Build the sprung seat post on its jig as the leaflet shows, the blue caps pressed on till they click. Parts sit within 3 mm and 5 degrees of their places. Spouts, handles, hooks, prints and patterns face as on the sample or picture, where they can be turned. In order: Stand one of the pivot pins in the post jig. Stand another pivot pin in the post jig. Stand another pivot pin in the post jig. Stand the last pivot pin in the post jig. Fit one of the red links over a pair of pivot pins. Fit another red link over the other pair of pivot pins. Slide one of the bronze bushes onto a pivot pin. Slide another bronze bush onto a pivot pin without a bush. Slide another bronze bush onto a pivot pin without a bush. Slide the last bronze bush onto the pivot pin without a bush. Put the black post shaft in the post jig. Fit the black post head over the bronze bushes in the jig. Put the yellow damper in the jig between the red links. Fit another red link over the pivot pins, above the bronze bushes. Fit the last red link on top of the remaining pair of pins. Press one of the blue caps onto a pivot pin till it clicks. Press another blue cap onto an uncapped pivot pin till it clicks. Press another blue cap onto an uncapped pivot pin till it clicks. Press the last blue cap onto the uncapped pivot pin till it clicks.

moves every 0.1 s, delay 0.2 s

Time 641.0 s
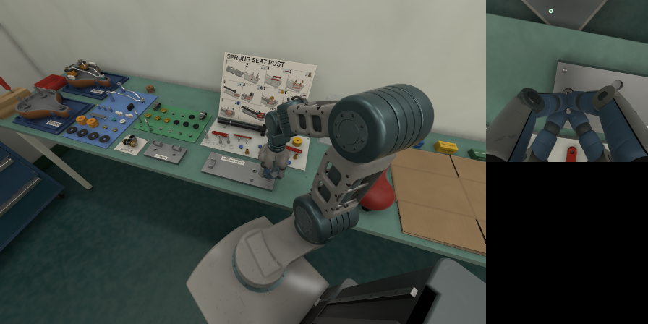C553 R527659356500600500440500580003t500491658i511500657m500513658r490500657e547549303

Rt500489499i509500499m500509499r491500499
Rt500492500i507500500m500506500r493500500
Ri503500500m500502500
R500498500
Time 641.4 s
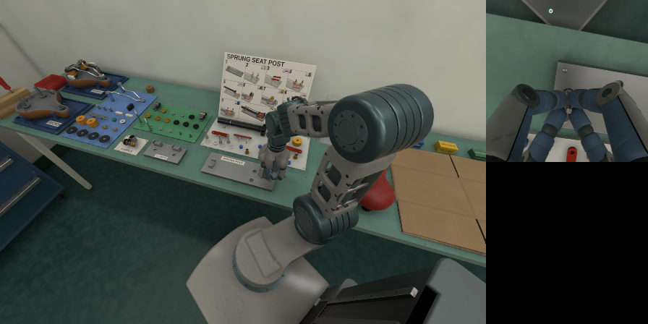C553 R527659356500600500440500580014t500485657i517500657m500518657r485500657e547549303

R498486501500503500500
R493474505500507500500m500499500
R481472516500510500500
R469479527500512500500
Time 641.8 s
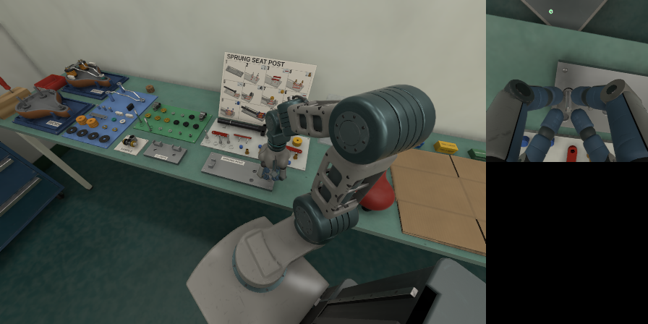C553 R526655356500600500442500582021t500480658i520500657m500520657r481500657e548549300

R461489535500513500500
R458496537500513500500
R457500537500513500500e474509542
R456501537500513500500
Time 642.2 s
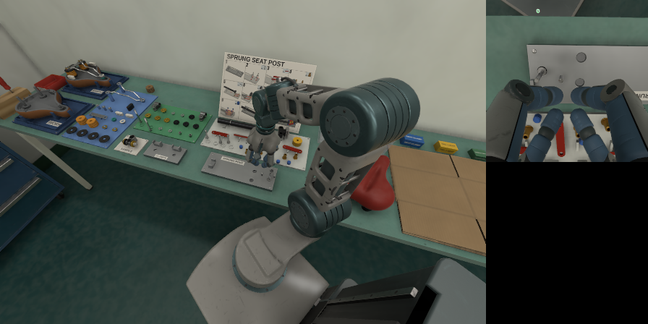C553 R515648366500600500455500589020t500480658i520500657m500519657r481500657e544549308

R457500536501512501500
R456500538501512501500
R457500537501513500500
R457500537501513500500
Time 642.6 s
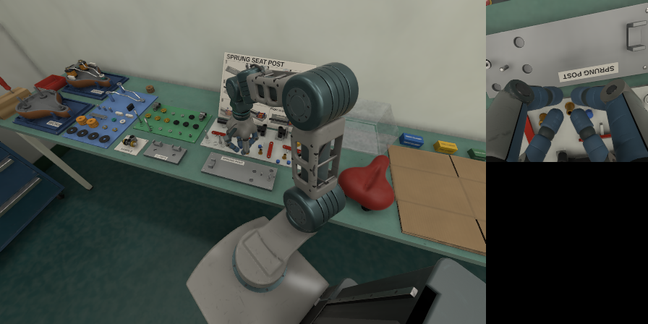C553 R495648384500600499475501597020t500480658i520500657m500519657r481500657e528555330

R457500537501513500500
R458501537501513501500
R457500537501512501500
R458500537501512500500
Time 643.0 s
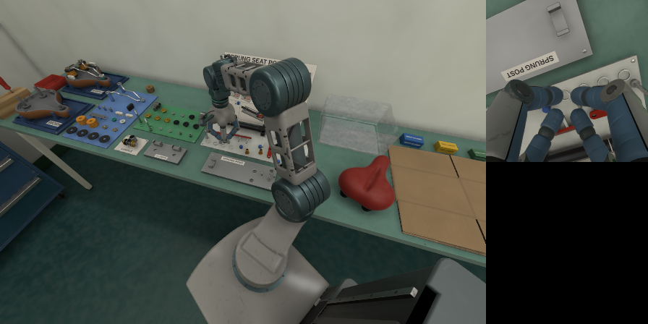C553 R478648398501600499492501600020t500480658i520500657m500519657r481500657e517559342

R464500531501511500500
R472500524501508500500e476518519
R485500513501504501500
hold
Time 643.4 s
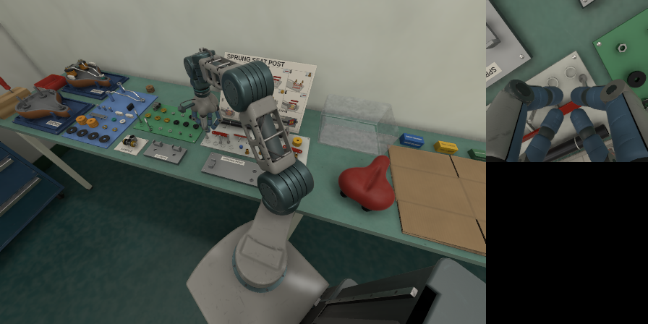C553 R460648414500600499511501599020t500480658i520500657m500519657r481500657e499569357

hold
R500499500
hold
R500501500
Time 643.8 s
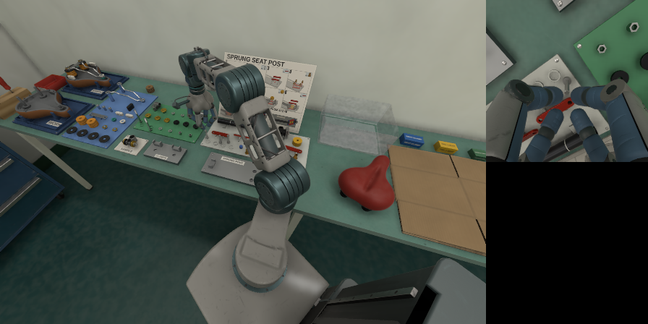C553 R457648416500600500514500599020t500480658i520500657m500519657r481500657e498570358

R500509500
R500517500
R500521500
R500520500
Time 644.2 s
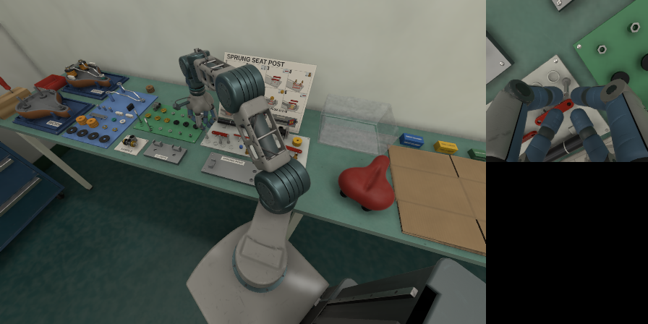C553 R457651416500600500513500599020t500480658i520500657m500519657r481500657e498571359

R501517499
R501512499
R500506500
hold
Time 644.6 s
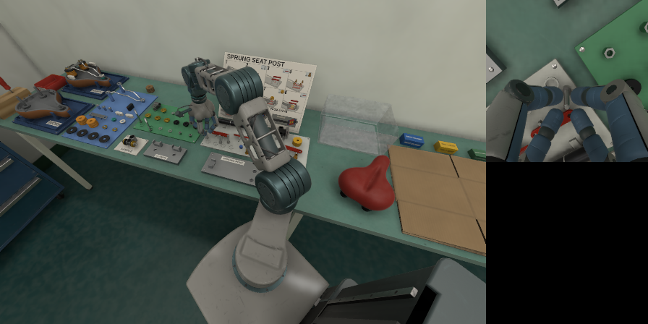C553 R457658416500600500513500599020t500480658i520500657m500519657r481500657e498572360

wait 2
Rt500505500i496500500m500495500r505500500
hold
Rt500505500i496500500m500495500r505500500
Rt500505500i496500500m500495500r505500500
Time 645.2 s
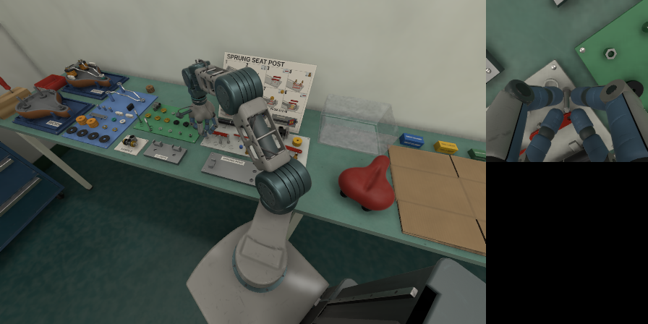C553 R457659416500600500513500599016t500483658i518500657m500517657r482500657e497573360

Rt500505500i496500500m500495500r505500500
Rt500505500i496500500m500495500r505500500
Rt500501500i496500501m500499500r505500500
Ri495500500m500500499r501500499
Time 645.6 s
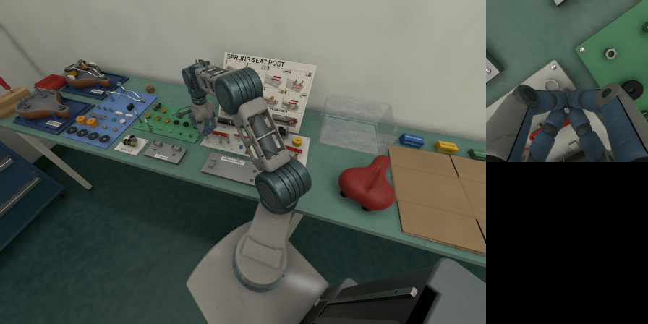C553 R457659416500600500513500599006t500488658i514500657m500513658r487500658e497573360

Rt500503499i499500499m500497499r503500499
Rt500508496i493500495m500490495r509500495
Rt500511494i487500492m500484492r515500492
hold
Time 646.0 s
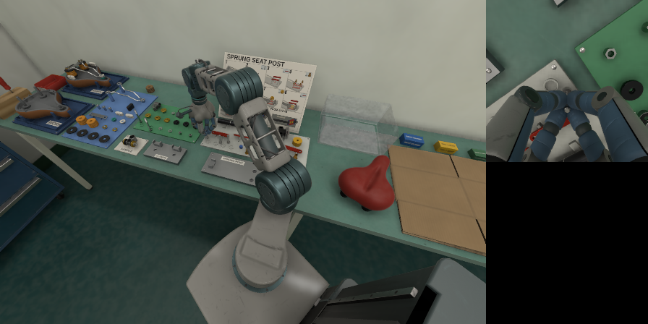C553 R457659416500600500513500599005t500489658i512500658m500512658r488500658e497573360

R501493499t500509495
R504482498
R512472492
R522467485
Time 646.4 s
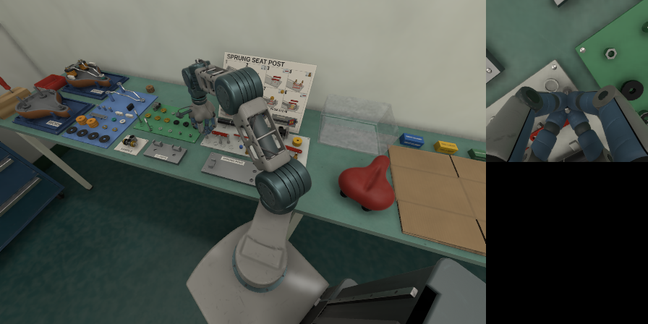C553 R458657416500600500513500599002t500490657i511500657m500511658r490500658e498571359

R531469479
R538477475t500510495i487500493m500485492r515500492
R541485472i485500492m500483491r516500491
R542490471t500512493i484500490m500481489r518500489e535485470
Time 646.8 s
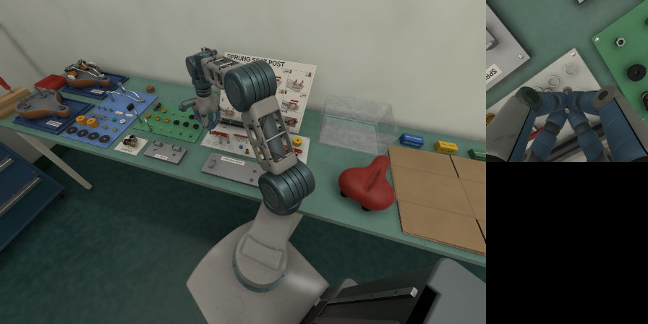C553 R468644409499600501513499599002t500490657i511500657m500511658r490500658e510562349

R543493471i483500490r519500489e535488470
R544496471
R543498471
R543500471
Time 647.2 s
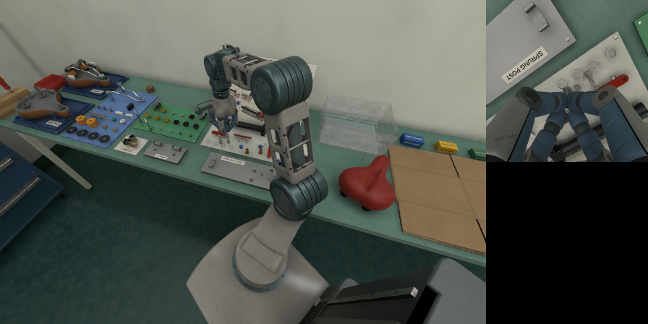C553 R484641398499600501513499599002t500490657i511500657m500511658r490500658e521557339

R543501471
R543502471t500510495i486500492m500483491r516500491
R542505471t500512494i484500491m500481489r518500489
R542508471t500509496i488500494m500486492r514500492
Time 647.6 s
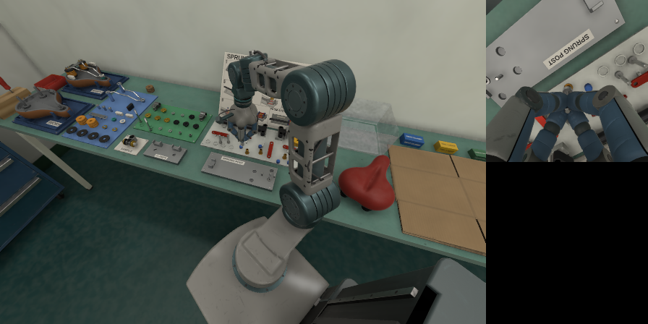C553 R502640386499600501513499599002t500490657i511500657m500511658r490500658e534552325

R541512473
R540518474
R532523479t500510495i487500493m500485492
R520525486
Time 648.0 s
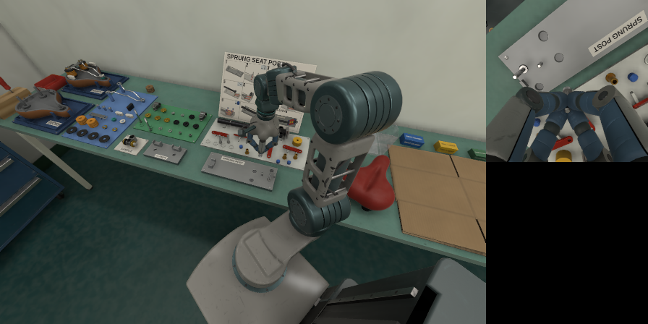C553 R520644374499600501513499599002t500490658i511500657m500511658r490500658e543550311

R509520493t500511494i485500491m500483490r516500490
R503510498500500499500t500512493i483500490m500481489r518500489
R501502500t500511494i485500491m500483490r516500490
Rt500509495i488500493m500486492r513500492
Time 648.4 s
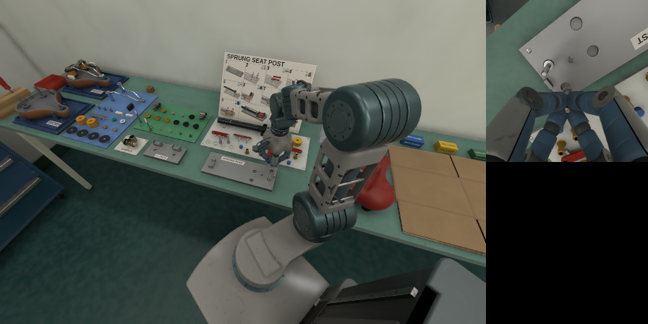C553 R530654367499600500513500599002t500490658i511500657m500511658r490500658e546550308

hold
R500502500
R501508500
R501511500
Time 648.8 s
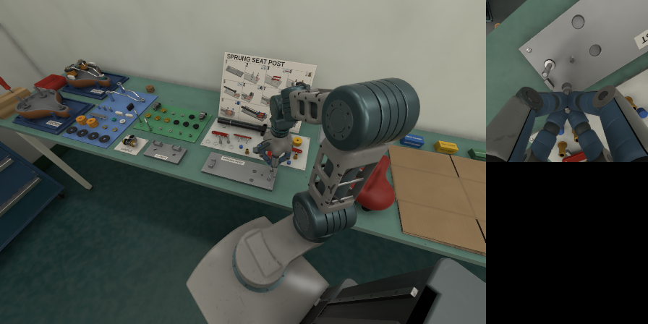C553 R530654367500600500513500599002t500490658i511500657m500511658r490500657e546550308

R500511500
R500507500
R500503500
hold
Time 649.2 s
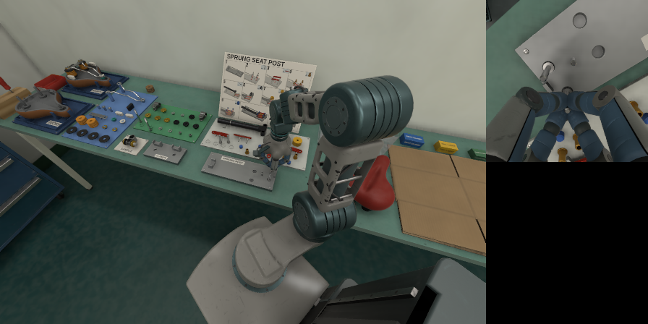C553 R530659367500600500513500599002t500490658i511500657m500511658r490500657e545550311

Rm499485492r513501493
Rm499485492
Rt500504498i494500497m500493496r507500497
Rt500501500i501500500m500501500r500500499
Rt500498500i502500500m500502500r498500500
R500501500t500496500i504500500m500504500r496500500
Rt500491499i508500499m500508499r492500499
